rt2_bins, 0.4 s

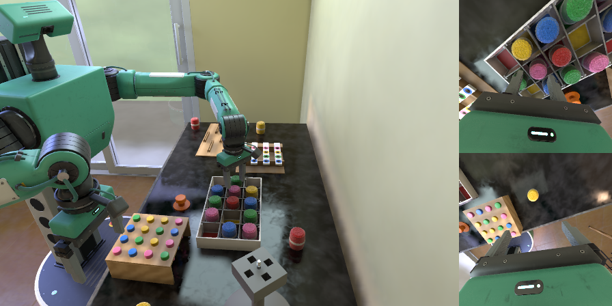R 509 -415 240, 0 0 -100, 0 -100 0, 110. L 649 60 89, 0 0 -100, -58 -82 0, 53. Base. Camera 873 -715 684, -25 82 -51, 96 28 -4

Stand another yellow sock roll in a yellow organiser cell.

0 128 128 128 128 128 128 0 128 183 140 128 128 128 110 128 128 128
